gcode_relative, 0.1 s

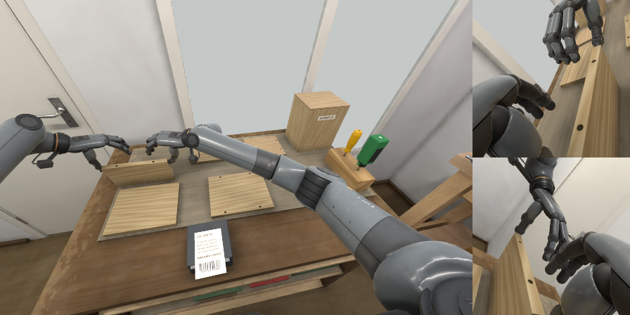R 640 200 144, 17 50 -85, 26 81 52, 60, tips 17 9 124, 27 85 125, 6 85 125, -16 85 121. L 651 369 139, 16 -20 -97, -58 77 -26, 86, tips 16 5 123, 28 -97 125, 6 -98 124, -17 -97 121. Base. Head -8 43. Camera 132 -11 576, 73 -10 -68, -14 -99 0

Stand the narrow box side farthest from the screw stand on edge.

T1 G91 G1 X-0.2 Y-0.1 Z-0.5 A0.0 B0.0 C0.0 S43.8
T2 G91 G1 X0.3 Y0.1 Z-0.5 A0.0 B0.0 C-0.2 S71.6
T2 M100 (thumb) -0.1 -1.0 0.1
